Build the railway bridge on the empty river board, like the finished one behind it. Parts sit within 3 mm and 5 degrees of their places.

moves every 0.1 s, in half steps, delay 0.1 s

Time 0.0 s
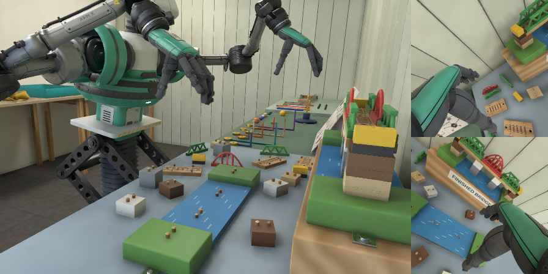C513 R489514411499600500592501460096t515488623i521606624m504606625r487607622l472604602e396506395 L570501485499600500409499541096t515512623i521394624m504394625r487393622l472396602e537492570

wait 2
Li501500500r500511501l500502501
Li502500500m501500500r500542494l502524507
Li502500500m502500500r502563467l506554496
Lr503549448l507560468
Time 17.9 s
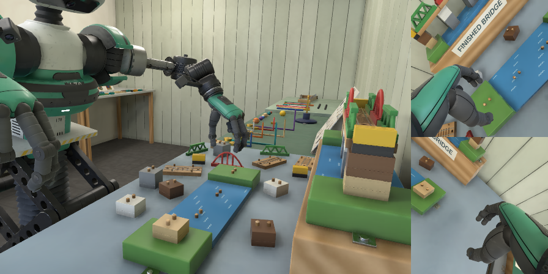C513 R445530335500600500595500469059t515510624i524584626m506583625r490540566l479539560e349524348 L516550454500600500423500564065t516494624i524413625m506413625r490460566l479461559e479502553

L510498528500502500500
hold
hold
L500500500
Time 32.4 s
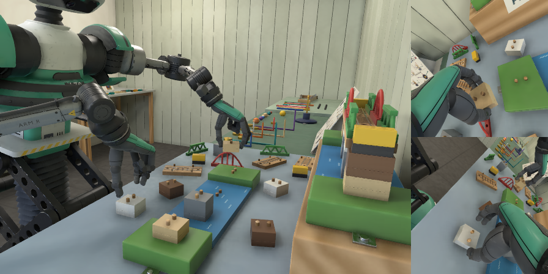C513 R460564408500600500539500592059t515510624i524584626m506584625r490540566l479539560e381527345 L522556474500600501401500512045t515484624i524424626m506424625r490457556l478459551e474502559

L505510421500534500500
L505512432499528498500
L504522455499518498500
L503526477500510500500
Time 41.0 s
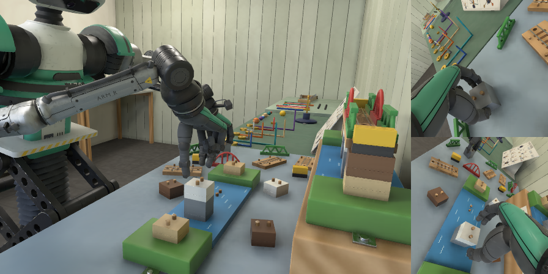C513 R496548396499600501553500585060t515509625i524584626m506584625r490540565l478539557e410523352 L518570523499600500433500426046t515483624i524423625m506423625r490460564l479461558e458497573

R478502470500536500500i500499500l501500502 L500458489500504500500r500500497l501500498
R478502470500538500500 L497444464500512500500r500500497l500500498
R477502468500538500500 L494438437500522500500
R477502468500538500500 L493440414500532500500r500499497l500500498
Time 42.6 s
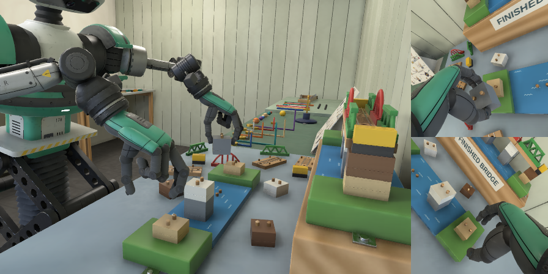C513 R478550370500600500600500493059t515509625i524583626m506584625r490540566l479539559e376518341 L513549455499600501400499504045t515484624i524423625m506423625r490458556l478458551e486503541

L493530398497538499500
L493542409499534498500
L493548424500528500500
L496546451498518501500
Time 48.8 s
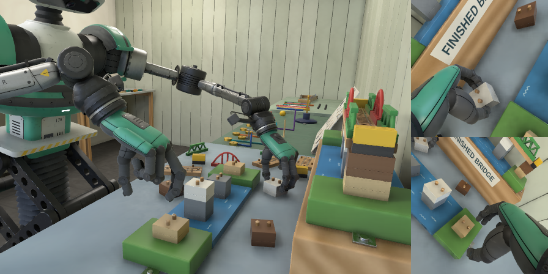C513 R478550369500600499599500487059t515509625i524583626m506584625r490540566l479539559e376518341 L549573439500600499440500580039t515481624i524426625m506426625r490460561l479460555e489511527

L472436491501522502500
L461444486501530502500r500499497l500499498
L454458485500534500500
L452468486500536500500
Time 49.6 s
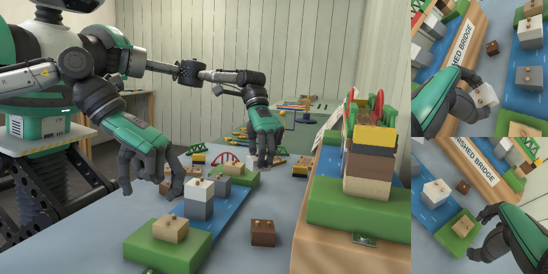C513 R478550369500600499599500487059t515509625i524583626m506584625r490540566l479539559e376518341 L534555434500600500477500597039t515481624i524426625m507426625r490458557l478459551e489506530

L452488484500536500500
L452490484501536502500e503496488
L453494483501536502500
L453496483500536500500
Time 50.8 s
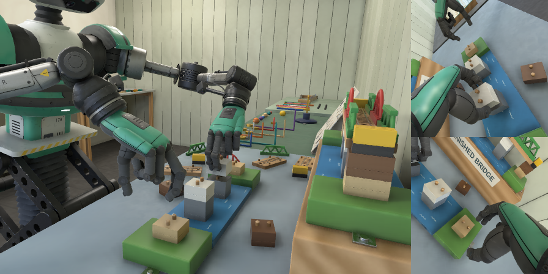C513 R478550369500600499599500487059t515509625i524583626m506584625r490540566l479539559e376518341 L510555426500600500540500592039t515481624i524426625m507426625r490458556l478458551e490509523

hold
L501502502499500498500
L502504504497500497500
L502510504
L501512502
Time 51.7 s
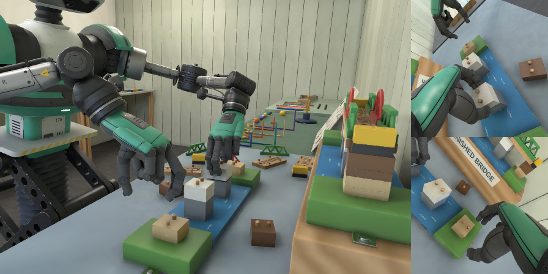C513 R478550369500600499599500487059t515509625i524583626m506584625r490540566l479539559e376518341 L510558427501600499540501591039t515481624i524426625m507426625r490458556l478458551e489511524

hold
R501498526500490500500 Lt501490499i500505500m500505499r500499500
R502496554500480500500 Lt500497500i500502500m500502500r500499500
R502494580500470500500 L500498500t500501500i500499500m500499500r500501500
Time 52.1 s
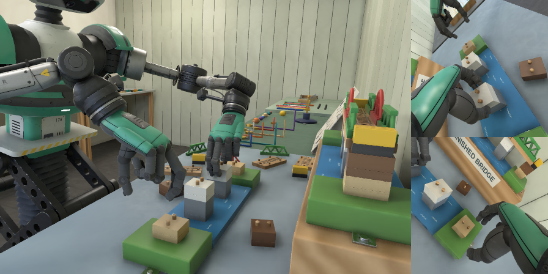C513 R478550371500600500599500490059t515509625i524583626m506584625r490540566l479539559e376518341 L510559427501600499540501592040t515481624i524426625m507427625r490457556l478458551e489511524

R504492594500464500500 Li500498500m500499500r500501500
R503496601500462500500 Lt500501500i500498500m500498500
R503500601500462500500 Lt500502500i500497500m500497500
R503510601500462500500e552522519 Lt500505500i500494500m500494500r500500501l500501501
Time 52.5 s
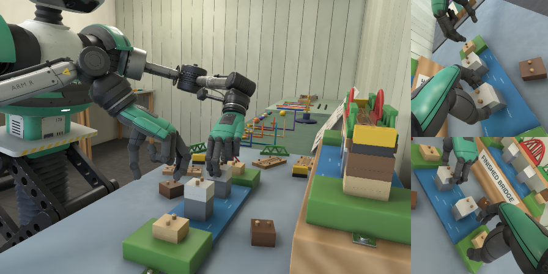C513 R479549390500600499599500514059t515509625i524583626m506584625r490540566l479539559e384523343 L510558427501600499540501592043t515483625i524425626m507425625r490458556l478458551e489511523

R503520601501462502500e552522523 L499494503t500507500i500493500m500492500r500501502l501503503e502492504
R505530601503464501500 L501474502r500501506l500501504
R505538601502464499500 L504452505499498498500t500501500i500499500m500499500r500501504l501502504
R503548597500464500500 L516450517500490500500t500505500i500495500m500496500l501501505
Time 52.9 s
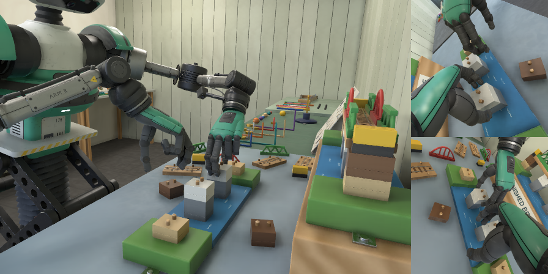C513 R479553411500600500591501541059t515509625i524583626m506584625r490540566l479539559e395528349 L510556427501600498540501591057t515489625i524418626m507417625r490459559l478460553e490509524

R503548591500466500500 L536454532500480500500t500508500i500492500m500492500r500500502
R502540574502472499500 L551472547498472501500t500507500l500499503
R501528552501480497500 L562492556500466500500r500500502l500500502
R501514526 L566504561501464502500r500500502e488490542
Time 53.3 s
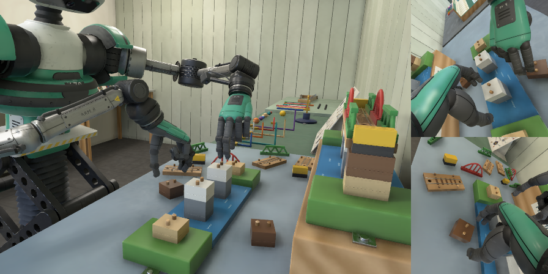C513 R480562430500600500578501562059t515509625i524583626m506584625r490540566l479539559e404534357 L517547433501600498528501596071t515496625i524410626m507410625r490459563l479461558e489506529

L566508561500464500500r500500502e489490540
R500500500 L566514561500464500500r500500502
L566520561500462500500
L568520560500462500500
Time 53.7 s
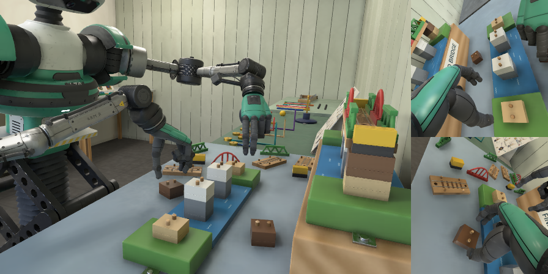C513 R480564433500600500576500565059t515509625i524583626m506584625r490540566l479539559e405536358 L531549446501600499502501600073t515497625i524410626m507409625r490460565l478461559e487504538

L567522562502464499500
L566520561502464499500
L566520561500464500500
L566522561500464500500e494496511
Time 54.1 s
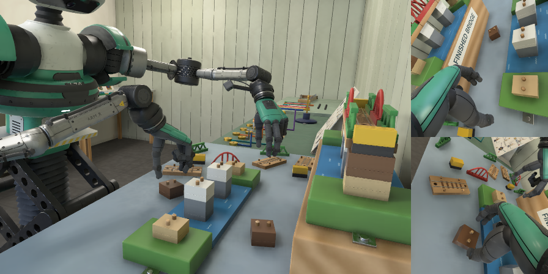C513 R480564433501600500576500565059t515509625i524583626m506584625r490540566l479539559e405536358 L545554459501600500474500597073t515497625i524410626m507409625r490460566l478461559e484505543

L566522561500464500500
L566520561499464498500
L563522560501464497500
L565522559502462499500
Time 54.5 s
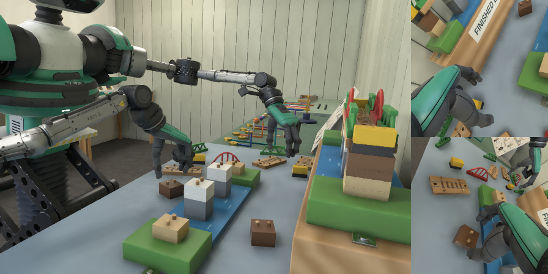C513 R480564433501600500576500565059t515509625i524583626m506584625r490540566l479539559e405536358 L560559472500600499450501586073t515497625i524410626m507409625r490460566l478461559e484505544

L565520559500462500500
L566520561500464500500
L566520561500464500500
L565520559501464497500
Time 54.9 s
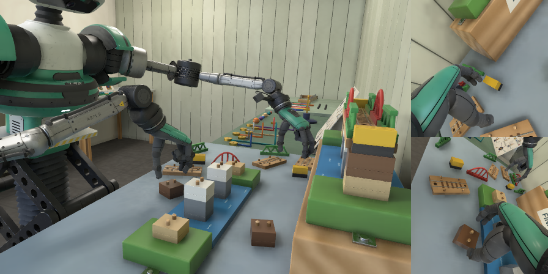C513 R480564433500600500576500565059t515509625i524583626m506584625r490540566l479539559e405536358 L574563485500600500428500569073t515497625i524410626m507409625r490460566l478461559e485506541

L562518556501466497500e514498463
L550514544502472499500e514496461
L535508530502480499500
L517506514
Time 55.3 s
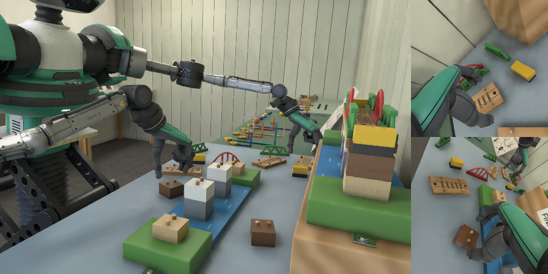C513 R480564433501600500576500565059t515509625i524583626m506584625r490540566l479539559e405535358 L587568496500600500413500550073t515497625i524410626m507409625r490460566l478461559e488507534

hold
L500498500499500498500
hold
hold
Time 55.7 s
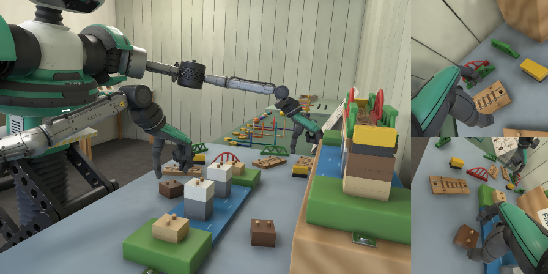C513 R480564433500600500576500565059t515509625i524583626m506584625r490540566l479539559e405535358 L589568498500600500411500546073t515497625i524410626m507409625r490460566l478461559e489507531

R498522501501498502500t500502500i500498500m500497500
R498544501t500505500i500496500m500496500
R498550501t500501500i500500499m500499500
R500540500t500505499i500498499m500497499r500500499l500500499
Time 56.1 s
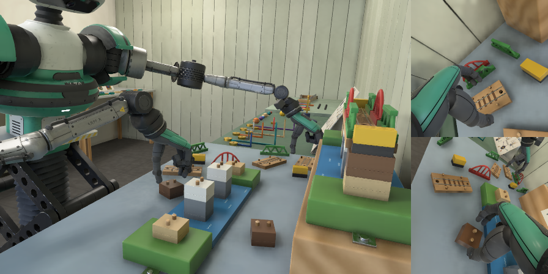C513 R480569434499600500575500566055t515511625i524582626m506581625r490540566l479539559e404537359 L589569498500600500411500546073t515497625i524410626m507409625r490460566l478461559e488507531

R500524500t500502500i500498500m500497500r501500500l500500501
R500510500t500504500i500495500m500495500r501500500l500500501
Rt500504500i500495500m500495500r500500501
Rt500504500i500495500m500495500r499500500
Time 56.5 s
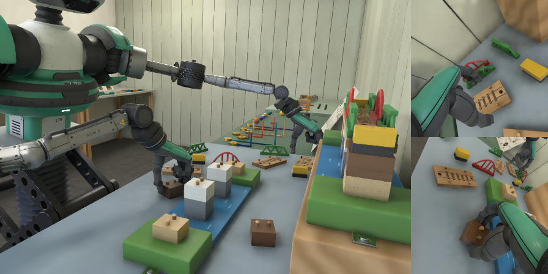C513 R480575434500600500575500566048t515515624i524579625m506578625r491540566l479539560e402539359 L589568498500600500411500546073t515497625i524410626m507409625r490460566l478461559e488507531

Rt500504500i500496500m500495500
Rt500499500i500496500m500501500
Rt500501500i500499500m500499500l500500499
Rt500507499i500499500m500497499r500500499
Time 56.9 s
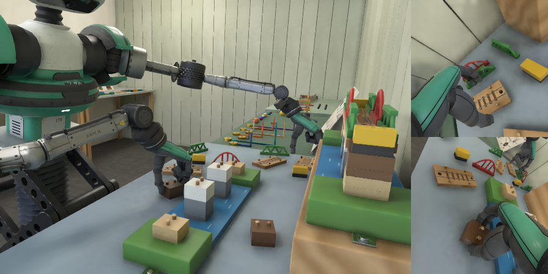C513 R480575434500600500575500566042t515517624i524574625m506574626r490540566l479539560e402539359 L589568498500600500411500546073t515497625i524410626m507409625r490460566l478461559e488507531

Rt501513498i499497499m500494498r500500497l501500497
R500496500t501514498i499495499m500494498
R501480502500498500500r500500497l501501497
R506460504i500493499m500493498r500500497l501500497
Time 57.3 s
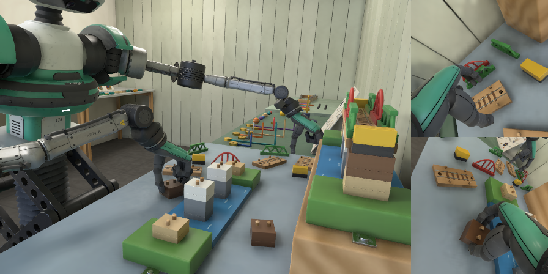C513 R480575434500600500575500566040t515519624i523574625m506573625r490540564l479539558e402539359 L589569498500600500411500546073t515497625i524410626m507409625r490460566l478461559e488507531

R523442512500494500500l501500498
R541430519500488500500r500500497l500500498
R558424527500482500500
R567424534500480500500t501513498i499494499r500501497l500500498
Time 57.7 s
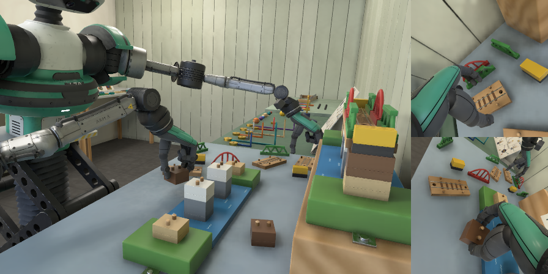C513 R485564436500600500572500569040t515519624i524573625m507573625r490540560l479539555e410535361 L589568498500600500411500546073t515497625i524410626m507409625r490460566l478461559e488507531

R576432539500478500500
R584444542500476500500r500501498l500501498
R590468546499474498500
R593492547499474498500
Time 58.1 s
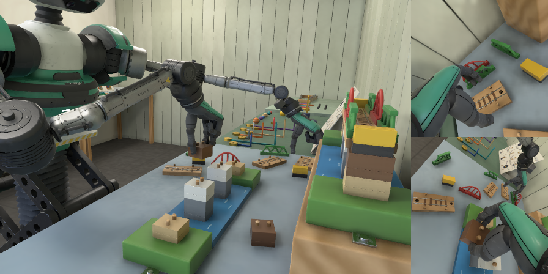C513 R501550444499600500560501580040t515519624i524573625m507573625r490541558l479540553e428527372 L589568498500600500411500546073t515497625i524410626m507409625r490460566l478461559e488507531

R588514542501474497500m499493499r500501499l500501499
R577526536501478497500e546460574
R552532523501486497500e530464548
R527530512499494498500r499502499e515478524
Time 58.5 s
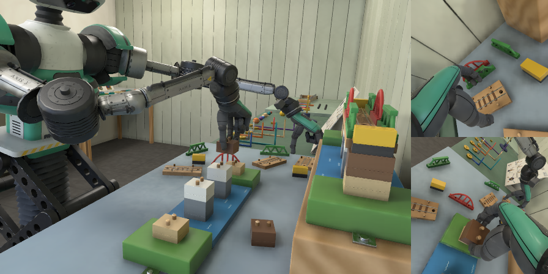C513 R519551453499600500543500590040t515519624i523573625m506573625r490542556l478541551e441518389 L589569498500600500411500546073t515497625i524410626m507409625r490460566l478461559e488507531

R510520502499498498500e505492507
hold
hold
hold
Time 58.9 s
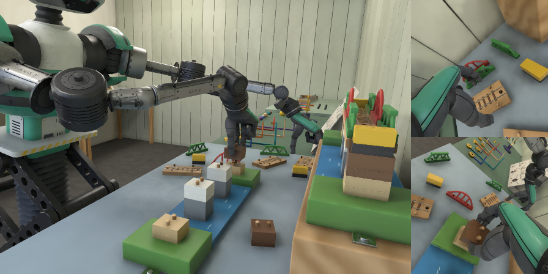C513 R523555454500600499540501591040t515519624i523573625m506573626r490543556l478541551e443515392 L589569498500600500411500546073t515497625i524410626m507409625r490460566l478461559e488507531

R500506500501498497500
R499510498501496497500e499500494
R499514498e499496494
R499514498e500496496
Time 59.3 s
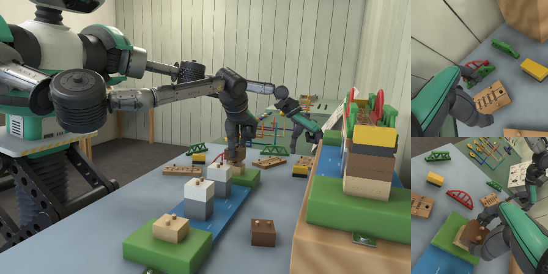C513 R523556454501600500539500592040t515519624i523573625m506573626r490543556l478541551e442515392 L589569498500600500411500546073t515497625i524410626m507409625r490460566l478461559e488507532

R500514500e501498497
R498514501e501498497
Re499498498
hold
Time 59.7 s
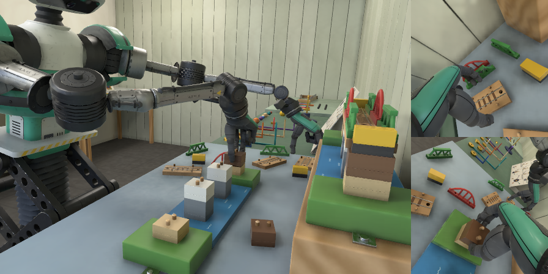C513 R523560454501600500539500592040t515519624i523573625m506573626r490543556l478541551e443515391 L589569498500600500411500546073t515497625i524410626m507409625r490460566l478461559e488507532

R499500498
hold
Rt500510498i500496499m500495498 L500502500t500498500i500502500m500503500
Rt500503500i500499500m500498500 L501516497t500496500i500504500m500505500
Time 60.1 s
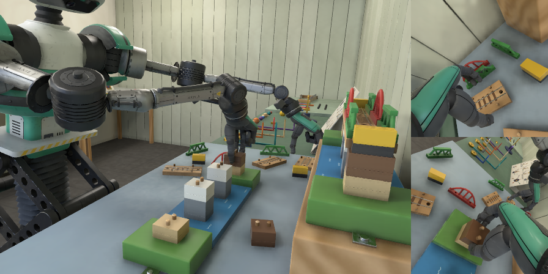C513 R523560454501600500539500592040t515519624i523573625m506573626r490543556l478541551e442514391 L589569498500600500411500546073t515497625i524410626m507409625r490460566l478461559e488507531

R500498500t500499500i500501500m500501500e503492497 L503532497498500501500t500496500
Rt500499500i500501500m500501500e502488495 L501536497t500496500i499501500m500502500
Rt500498500i500502500m500502500 L500532500t500499500i500501500m500502500
Rt500498500i500502500m500502500 L500518500t500496500i500504500m500505500
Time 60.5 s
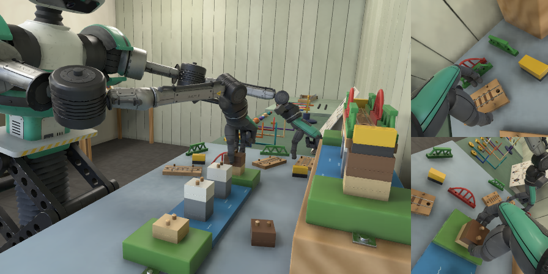C513 R523560454501600500539500592043t515517624i524575625m506574626r490543556l478541551e443513390 L589574498500600499411500546065t515493625i524413626m507413625r490460566l478461559e489510528

R498498501t500495500i500506500m500507500r500499501l500499501 Lt500496500
R497498499t500494500i500508500m500509500r500499502l501498503 Lt500496500i500505500m500505500
R497494499r500498506l501498505 Lt500496500i500505500m500505500
R499474498m500503500r500499504 Lt500501500i500505500m500501500
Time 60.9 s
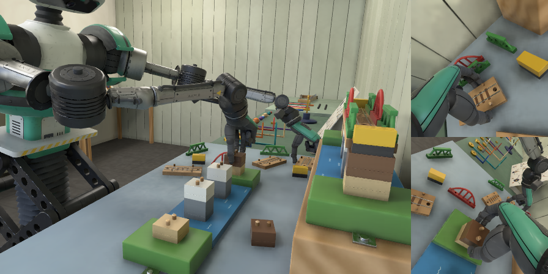C513 R523559454501600500539500592054t515512624i524581625m506581626r490542557l478540552e443513390 L589576498500600499411500546057t515490625i524417626m507418625r490460566l478461559e489511527

R499450494500498500500r501497504 L498500501i500500499
R502442469498496496500t500496500i500503500m500503500r500498504l500500502e499470474 Lt500494500i500501500m500502500
R504452439497492493500r500499503 Lt500488499i499503500m500505499r500500497l501499498
R505474412495490489500r500500502l500500502 Lt501485499i499506500m499507499
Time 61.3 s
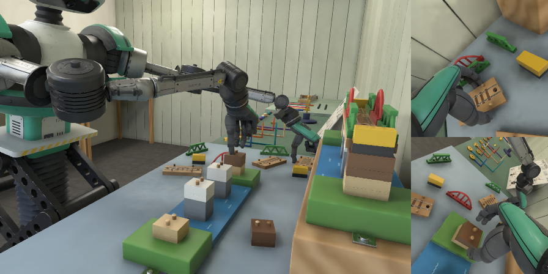C513 R523551451502600500538500593060t515509624i524584625m506585626r490539563l478539556e443509387 L589577498500600499411500546056t515490625i524419625m507419626r490460566l478461559e489511527

R507496396496488486500t500499500i500501500r500501502 L501496497t501487498m499507498r500500497l501500497
R508514389495486485500l501500502 L498480496t501487498i500508499m500509498r500500497l501500498
R508524389494486487500 L492460492l500500498
R507528392494488487500e474508461 L472450477r500500497l500500498
